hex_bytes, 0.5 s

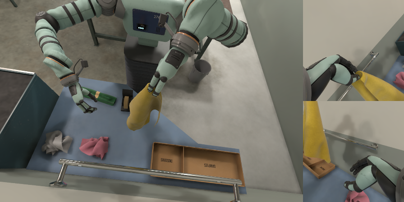R -181 554 238, 58 81 -9, 5 -15 -99, 30, tips 13 18 104, 18 60 105, 3 61 105. L 42 316 192, -25 95 -18, 36 26 90, 0, tips 14 -35 103, 18 -47 105, 3 -47 104. Base. Camera 875, 10 90 43, 99 -11 0

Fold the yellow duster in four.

8F274A7CB50E6A471E9807FD7E48007F480C80080080C80184D81F733811803803FFF800800800800800800800800800800800800
